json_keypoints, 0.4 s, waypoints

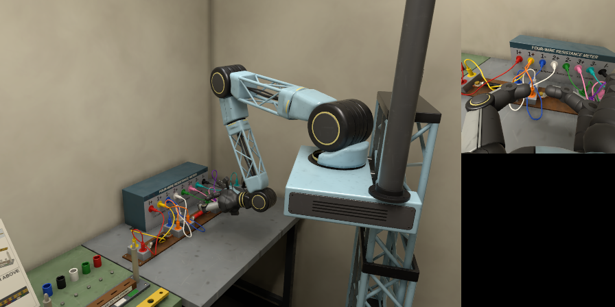R 566 -257 154, 94 -21 -26, -20 -98 6, 24, tips 0 -25 158, 30 124 157, 0 23 160, -30 124 157. Base. Camera 78 1042 832, 26 -91 -32, -96 -28 1
{"arm": {"points": [452.9, -232.2, 184.5, 570.7, -235.1, 152.6, 561.9, -278.6, 155.1], "thumb": [0.0, -25.0, 157.6], "index": [30.3, 123.9, 157.2], "middle": [0.0, 22.8, 160.2], "ring": [-30.3, 124.3, 157.4]}, "base": [0.0, 0.0, 0.000]}

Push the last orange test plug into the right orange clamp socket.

{"arm": {"points": [427.9, -235.8, 266.2, 549.2, -221.8, 234.3, 533.9, -298.4, 238.5], "thumb": [0.0, -42.6, 167.5], "index": [30.3, 124.3, 156.9], "middle": [0.0, 41.5, 170.0], "ring": [-30.3, 124.4, 157.5]}}
